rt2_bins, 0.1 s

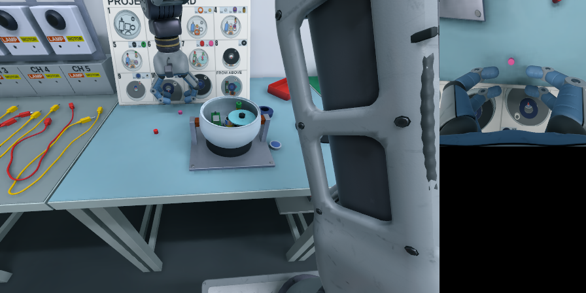R 834 282 796, 3 1 -100, -9 100 0, 40, tips 18 -28 131, 18 28 131, -18 28 131, -18 -28 131. Base. Head -4 43. Camera 317 184 1071, 73 -5 -68, -7 -100 0

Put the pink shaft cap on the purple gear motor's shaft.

0 128 128 126 128 128 128 177 128 130 128 128 126 128 128 126 128 128 130 128 128 128 128 128 128
